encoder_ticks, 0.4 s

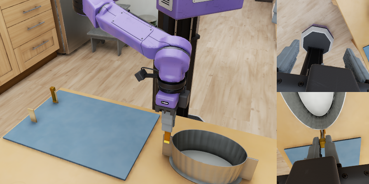R joints 80 71 87 94 -67 -93 8, 502 -408 874, 0 0 -100, 68 -73 0, 13. L joints 147 -4 41 84 4 -82 68, 480 -13 1110, 0 0 -100, 0 -100 0, 94. Torso joints 764. Base. Camera 958 -703 1349, -75 34 -56, 42 91 -1
2955,2856,3040,3116,1290,994,2137,13,3725,2005,2516,3003,2094,1113,2826,94,764,0,0,2048

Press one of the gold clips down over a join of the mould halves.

2924,2839,3016,3092,1250,1063,2108,0,3724,2004,2516,3002,2094,1112,2826,94,764,0,0,2048
